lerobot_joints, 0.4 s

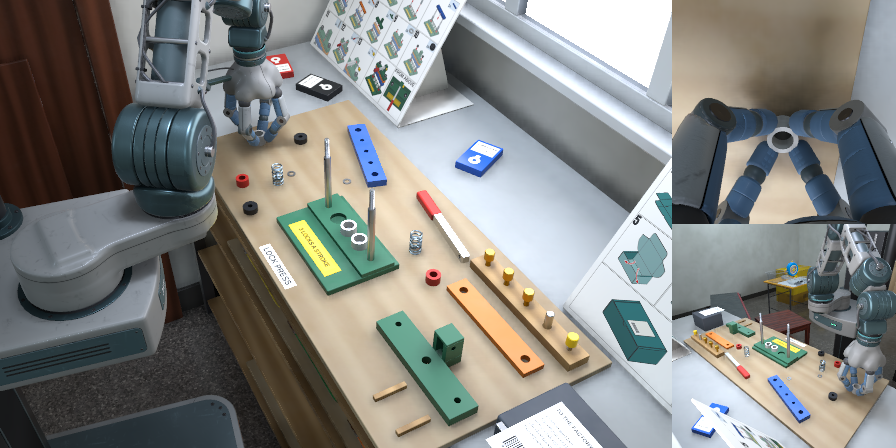R joints -14 -48 31 105 0 45 6, 402 388 37, 0 0 -100, 55 83 0, 22, tips 0 -21 157, 20 0 157, 0 19 158, -21 0 158. Torso joints 540. Base. Camera 217 -793 826, 21 72 -66, 96 -29 -2
{"j1.pos": -14.3, "j2.pos": -48.2, "j3.pos": 31.0, "j4.pos": 104.7, "j5.pos": 0.2, "j6.pos": 44.5, "j7.pos": 5.9, "grip.pos": 13, "thumb_x.pos": 0.0, "thumb_y.pos": -21.1, "thumb_z.pos": 157.0, "index_x.pos": 19.5, "index_y.pos": 0.0, "index_z.pos": 157.3, "middle_x.pos": 0.0, "middle_y.pos": 19.5, "middle_z.pos": 157.8, "ring_x.pos": -21.1, "ring_y.pos": 0.0, "ring_z.pos": 157.6, "t1.pos": 540.3, "forward.pos": 0.0, "left.pos": 0.0, "turn_left.pos": 0.0}

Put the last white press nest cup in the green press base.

{"j1.pos": -14.0, "j2.pos": -48.1, "j3.pos": 27.2, "j4.pos": 104.7, "j5.pos": 0.2, "j6.pos": 48.3, "j7.pos": 5.6, "grip.pos": 4, "thumb_x.pos": 0.0, "thumb_y.pos": -11.7, "thumb_z.pos": 152.5, "index_x.pos": 5.1, "index_y.pos": 0.0, "index_z.pos": 149.9, "middle_x.pos": 0.0, "middle_y.pos": 4.0, "middle_z.pos": 149.2, "ring_x.pos": -5.8, "ring_y.pos": 0.0, "ring_z.pos": 150.1, "t1.pos": 540.4, "forward.pos": 0.0, "left.pos": 0.0, "turn_left.pos": 0.0}
